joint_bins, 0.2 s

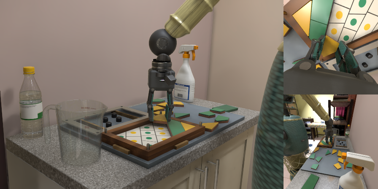R joints 155 -4 40 118 -18 -41 82, 527 106 64, -1 1 -100, 50 87 0, 43. Torso joints 477. Camera -199 655 339, 81 -54 -23, -54 -84 3

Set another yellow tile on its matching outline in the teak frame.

127 128 128 128 127 129 128 75 128
